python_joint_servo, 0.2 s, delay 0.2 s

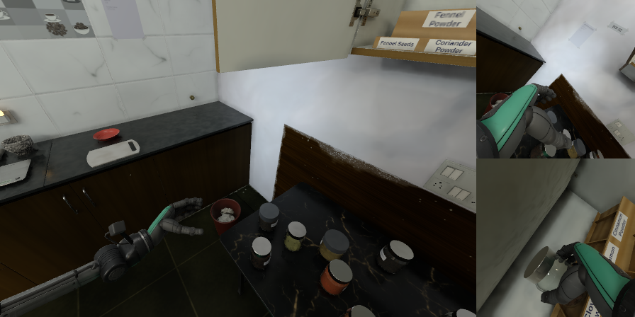R joints 69 65 0 69 -1 -54 114, 434 -796 1586, 90 -42 11, -43 -90 0, 74, tips 15 1 125, 21 89 126, 4 90 126, -13 91 121, -28 88 110. L joints 9 64 -49 111 52 15 82, 425 115 1016, 18 -97 -15, -98 -18 0, 91, tips 15 6 124, 21 -99 125, 4 -100 125, -12 -100 122, -28 -99 105. Torso joints 393. Base. Head 0 36. Camera 94 -1 1467, 81 0 -59, 0 -100 0
right.servo_j([1.196, 1.142, 0.004, 1.204, -0.011, -0.942, 1.990])
right.gripper.move(0.074)
right.move_thumb(0.015, 0.001, 0.125)
right.move_index(0.021, 0.089, 0.126)
right.move_middle(0.004, 0.090, 0.126)
right.move_ring(-0.013, 0.091, 0.121)
right.move_little(-0.028, 0.088, 0.110)
left.servo_j([0.162, 1.118, -0.854, 1.938, 0.900, 0.268, 1.433])
left.gripper.move(0.091)
left.move_thumb(0.015, 0.006, 0.124)
left.move_index(0.021, -0.099, 0.125)
left.move_middle(0.004, -0.100, 0.125)
left.move_ring(-0.012, -0.100, 0.122)
left.move_little(-0.028, -0.099, 0.105)
torso.move(0.393)
base.move(0.000, 0.000, 0.000)
head.move(-0.001, 0.620)

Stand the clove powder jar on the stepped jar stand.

right.servo_j([1.432, 1.052, -0.136, 0.997, -0.055, -0.945, 1.857])
right.gripper.move(0.059)
right.move_thumb(0.016, 0.047, 0.118)
right.move_index(0.020, 0.064, 0.124)
right.move_middle(0.005, 0.077, 0.125)
right.move_ring(-0.014, 0.082, 0.121)
right.move_little(-0.028, 0.089, 0.110)
left.servo_j([0.161, 1.120, -0.854, 1.939, 0.900, 0.270, 1.433])
left.move_thumb(0.015, 0.007, 0.124)
left.move_index(0.021, -0.100, 0.125)
left.move_ring(-0.012, -0.099, 0.122)
left.move_little(-0.028, -0.099, 0.106)
